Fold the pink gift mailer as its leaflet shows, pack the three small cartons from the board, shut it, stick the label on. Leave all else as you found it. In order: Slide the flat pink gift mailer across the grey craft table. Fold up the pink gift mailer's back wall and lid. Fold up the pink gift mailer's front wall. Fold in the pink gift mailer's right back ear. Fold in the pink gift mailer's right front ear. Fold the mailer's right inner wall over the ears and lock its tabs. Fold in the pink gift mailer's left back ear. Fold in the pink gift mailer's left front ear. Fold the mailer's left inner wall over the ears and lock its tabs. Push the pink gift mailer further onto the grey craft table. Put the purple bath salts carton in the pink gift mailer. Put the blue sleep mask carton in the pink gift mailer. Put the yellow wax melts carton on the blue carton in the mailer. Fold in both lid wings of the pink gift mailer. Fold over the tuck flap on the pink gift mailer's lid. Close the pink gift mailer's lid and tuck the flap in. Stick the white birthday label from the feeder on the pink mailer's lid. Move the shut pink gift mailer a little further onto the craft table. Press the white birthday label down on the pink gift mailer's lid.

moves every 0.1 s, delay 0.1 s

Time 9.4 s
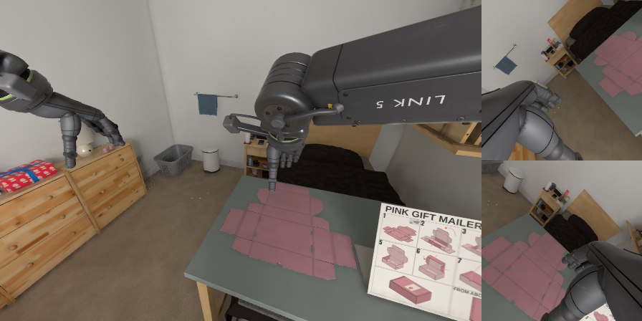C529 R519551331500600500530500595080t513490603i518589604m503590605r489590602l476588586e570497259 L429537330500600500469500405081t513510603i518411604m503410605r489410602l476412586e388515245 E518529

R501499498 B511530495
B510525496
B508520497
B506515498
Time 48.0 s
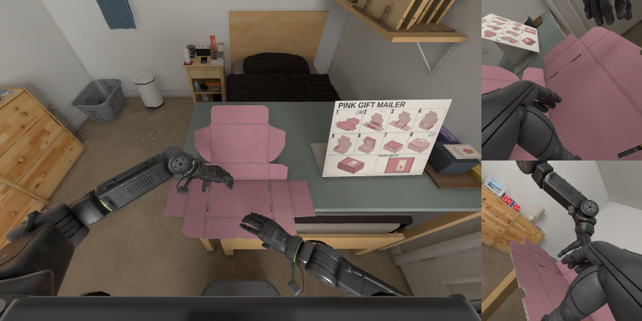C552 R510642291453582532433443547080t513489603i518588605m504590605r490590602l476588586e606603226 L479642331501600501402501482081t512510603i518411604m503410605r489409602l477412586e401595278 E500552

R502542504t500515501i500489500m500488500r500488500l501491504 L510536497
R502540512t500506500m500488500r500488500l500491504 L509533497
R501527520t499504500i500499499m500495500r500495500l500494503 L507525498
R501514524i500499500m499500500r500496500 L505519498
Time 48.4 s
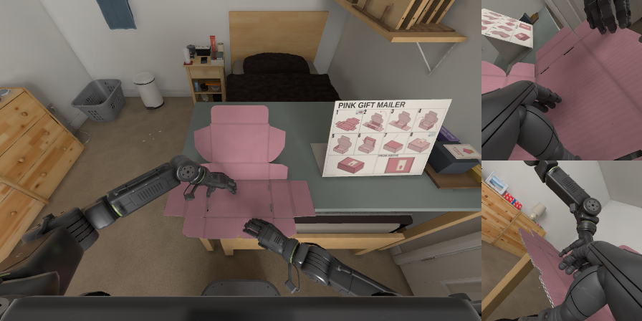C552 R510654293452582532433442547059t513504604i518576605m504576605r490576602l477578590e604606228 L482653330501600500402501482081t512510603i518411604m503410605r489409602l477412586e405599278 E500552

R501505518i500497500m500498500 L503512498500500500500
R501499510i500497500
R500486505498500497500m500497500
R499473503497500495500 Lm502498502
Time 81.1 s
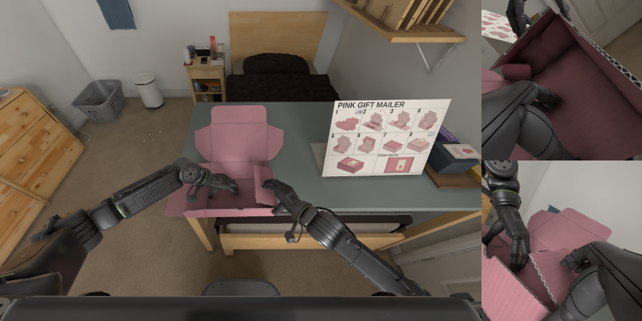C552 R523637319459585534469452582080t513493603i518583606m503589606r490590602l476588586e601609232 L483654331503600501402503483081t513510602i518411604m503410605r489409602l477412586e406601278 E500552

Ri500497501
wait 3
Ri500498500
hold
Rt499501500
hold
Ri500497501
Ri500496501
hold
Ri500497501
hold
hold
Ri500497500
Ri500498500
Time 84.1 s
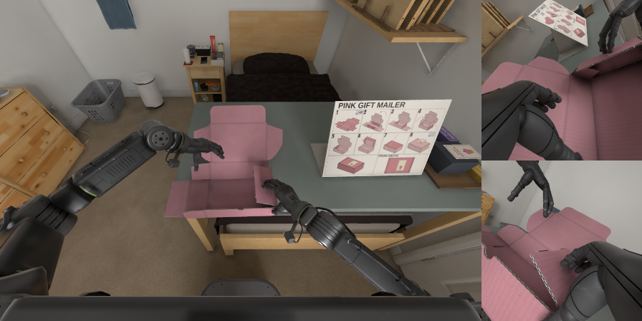C552 R523637319459585533469452582080t512493603i517583606m503589606r490590602l476588586e601609232 L471621347515599499415512449081t513511603i518411604m503410605r489409602l477412586e398589280 E500552

Rt501501501i500495501 L470479561498482485500
Rt501501500i501496501 L471485561498483486500
L474494562498485487500
L480512556497490491500
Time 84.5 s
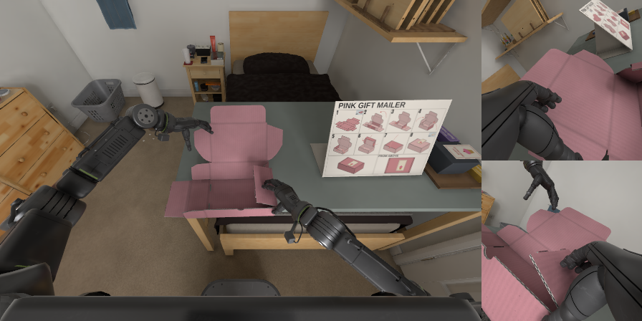C552 R523637319459585534469452582080t513493603i517582606m503589606r490590602l476588586e601609231 L462614368532595500430524433081t513511603i518411604m503410605r489409602l477412586e402588286 E500552

Ri500496500 L487533546497495495500
Rt500498500i500497500 L494545523498499498500
L499547496
Ri500496501 L500531478
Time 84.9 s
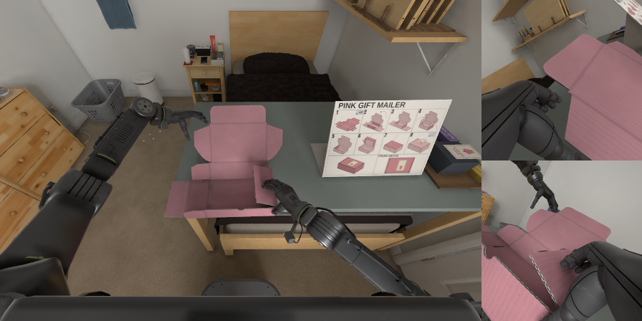C552 R523637319459585534469452582080t513492603i518582606m503589606r490590602l476588586e601609231 L457621383540591499438527427081t513511603i518411604m503410605r489409602l477412586e414587295 E500552

Rt499498500 L500507471501499501500e475513475
Ri500495502 L501487470502498501500
Ri500496501 L502479469503496500500
L503477467504495499500
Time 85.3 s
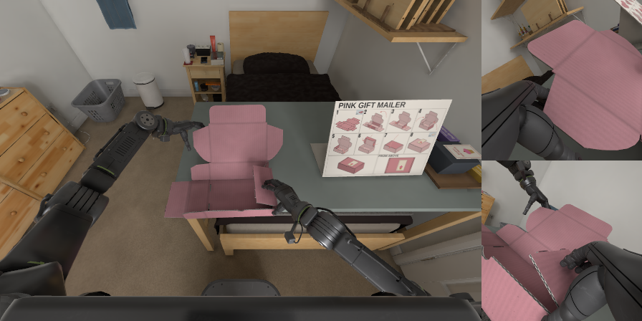C552 R523637319459585534469452582080t513489603i518582606m503589606r490590602l476588586e602609231 L457627377540592500438527426081t513511603i518410604m503410605r489409602l477412586e408591288 E500552

Ri500497500 L504478466505494499500
Ri500501499 L504479464505494499500i500501500
Ri500503499 L504481463505494499500
R499501499499501497500t500501500i500505498 L504484465504495499500
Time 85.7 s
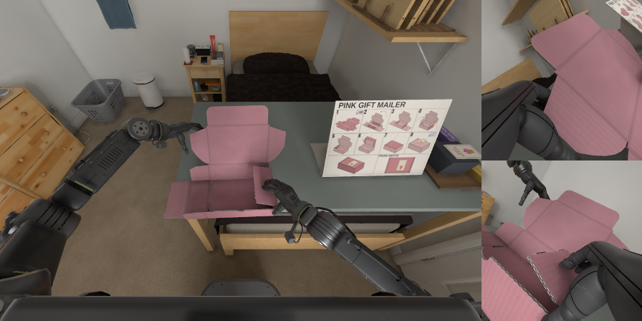C552 R523637319459585533468452582080t513489603i518580607m503589606r490590602l476588586e602609231 L457619366539592508443531424081t513511603i518411604m503410605r489409602l477412586e397591278 E500552

R498501500498502493500i500507498 L503487468
R497502501497503489500i500508497e493506511 L503490472501498499500
R496503501496503486500i500508497 L502492474
R496503501496503486500i500507497 L501493475
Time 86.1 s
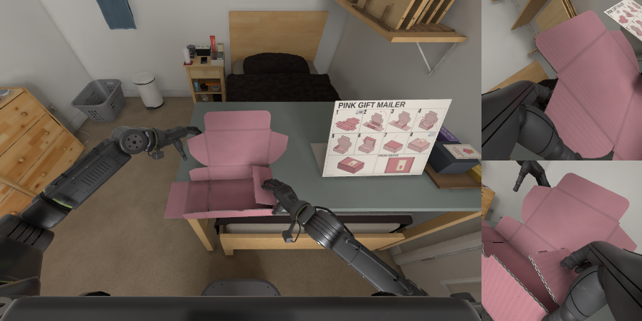C552 R523637319465588533467456583080t513490603i517584606m503589606r490590602l476588586e600610233 L458615356540591513447534422081t513511603i518411604m503410605r489409602l477412586e390590269 E500552

R496503501496503485500i500506497 L501494474
R498502501497502488500i500506497 L501495478
Ri501505498
R500501500i501505498 L501498493500501500500
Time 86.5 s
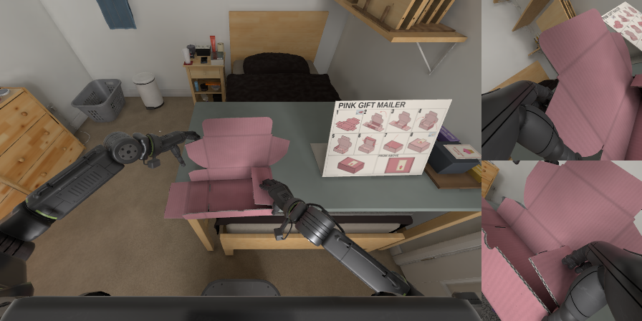C552 R522638319480593530464464586080t513490603i517588604m503590605r490590602l476588586e597613237 L459613348540591513448534422081t513511603i518411604m503410605r489409602l477412586e386587264 E500552

Li500502500
Li500503501
Ri500501500m500499500 Li500504501
Ri500499500 Li500505502
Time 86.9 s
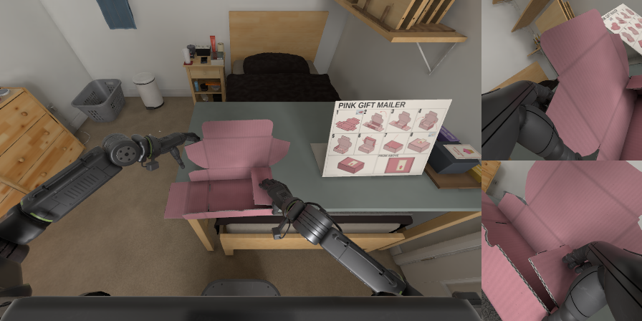C552 R522639319483594530463466586080t513489603i518591604m503590605r490590602l476588586e596613238 L459613347540591513447534422081t513511603i518413604m503410605r489409602l477412586e385587263 E500552

Li500505502
Rm500499500 Li500505501
Li500502500
hold
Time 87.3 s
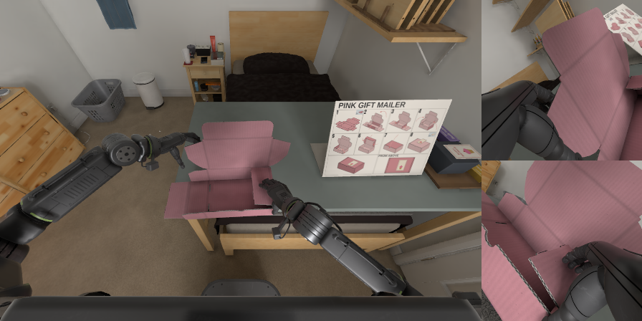C552 R522639319483594530463466586080t513489603i518590604m503590605r490590602l476588586e596613238 L459612347540591513447534422081t513511603i517419606m503410605r489409602l477412586e385587263 E500552

Li500495499
L500499499i500494499
Ri500499501 Li500494499
Li500496499
Rm500498501
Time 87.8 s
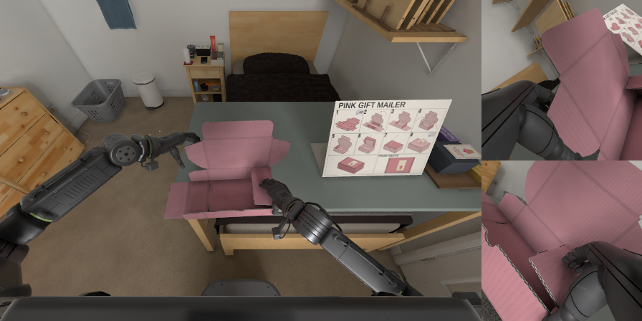C552 R522639319483594530463466586080t513489603i518590604m503590605r490590602l476588586e596613238 L459612347540591513447534422081t513511603i517412605m503410605r489409602l477412586e385587263 E500552

hold
R500501499499501499500 L501499497
R499502500497501497500 L501499490
R500502500495499495500 L501498484
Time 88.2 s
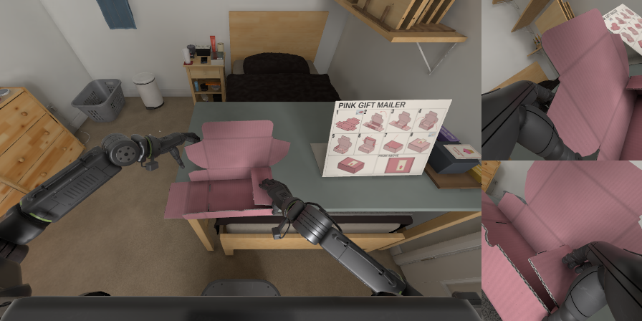C552 R522639319483594529463467587080t513489603i518589604m504590605r490590602l476588586e596613238 L459612346540591513447534422081t513511603i517411604m503410605r489409602l477412586e385587263 E500552

R503502499495492495500 L501498485
R506502497494484495500
R508502497494479496500 L501499496
R508502497494476496500
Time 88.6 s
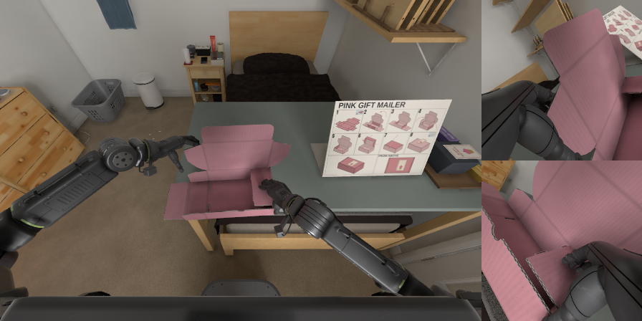C552 R523639319486596523453473584080t513489603i518589604m503591605r490590602l476588586e599611242 L459612343540591513447534422081t513511603i517411604m503410605r489409602l477412586e383585260 E500552

R508502499495476496500m501496501 Li501500500
R508502501496475496500m501495501
R508502504496475496500m501494501 Li501501500
R508503506497475496500m501494501 L500495500
